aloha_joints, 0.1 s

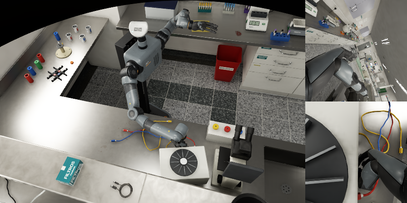R joints 39 47 -14 64 -132 96 0, 649 -377 71, 65 -1 -76, -76 -3 -65, 0, tips 10 36 106, 25 56 110, 6 45 63, -14 43 56. L joints -27 70 78 144 -116 63 -32, 412 316 543, 88 -45 18, -48 -85 24, 96, tips 17 13 122, 29 -106 123, 6 -107 125, -18 -107 121. Torso joints 742. Base. Camera 888 -935 1520, -38 44 -82, 81 58 -7
[-0.471, 1.216, 1.363, 2.508, -2.030, 1.100, -0.559, 1.00, 0.017, 0.013, 0.122, 0.029, -0.106, 0.123, 0.006, -0.107, 0.125, -0.018, -0.107, 0.121, 0.675, 0.816, -0.244, 1.122, -2.300, 1.675, 0.001, 0.00, 0.010, 0.036, 0.106, 0.025, 0.056, 0.110, 0.006, 0.045, 0.063, -0.014, 0.043, 0.056, 0.742, 0.000, 0.000, 0.000]

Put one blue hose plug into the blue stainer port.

[-0.470, 1.226, 1.360, 2.508, -2.036, 1.103, -0.550, 1.00, 0.017, 0.013, 0.122, 0.029, -0.106, 0.124, 0.006, -0.107, 0.125, -0.018, -0.107, 0.121, 0.680, 0.818, -0.243, 1.115, -2.301, 1.673, -0.005, 0.00, 0.017, 0.039, 0.104, 0.024, 0.052, 0.106, 0.006, 0.045, 0.069, -0.014, 0.041, 0.062, 0.742, 0.000, 0.000, 0.000]
